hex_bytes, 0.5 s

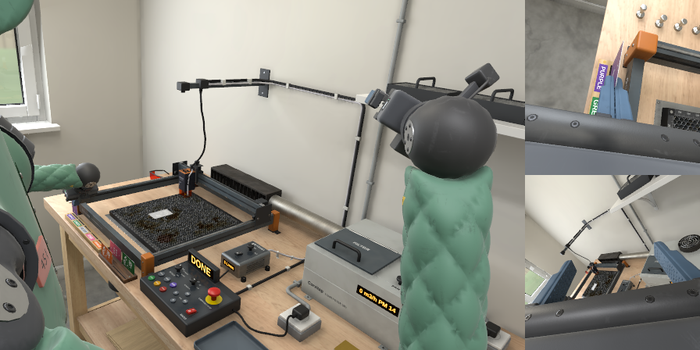R 233 114 618, 13 10 99, 90 40 -16, 110. L -671 702 1428, -44 76 47, 73 0 68, 0. Base. Camera 790, 3 35 94, 100 -8 0

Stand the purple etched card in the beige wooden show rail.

8008008008008008000007ED7F8833800800800FFF800800800
